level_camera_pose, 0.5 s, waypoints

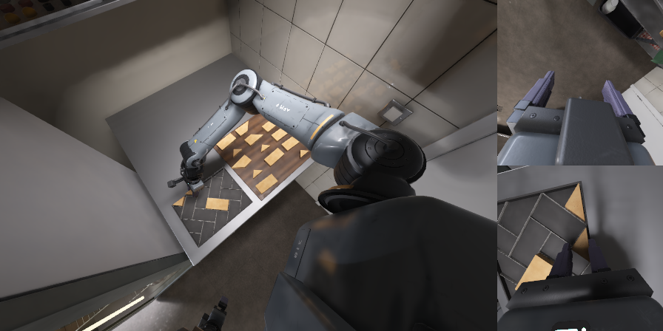R -270 790 200, -26 94 -22, -64 0 77, 33. L -117 806 -279, 0 100 0, 43 0 90, 94. Base. Head -64 67. Camera 842, 0 92 39, 100 0 0
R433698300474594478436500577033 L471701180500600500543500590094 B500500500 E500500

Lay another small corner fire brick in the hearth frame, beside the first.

R432703300474594478436500577025
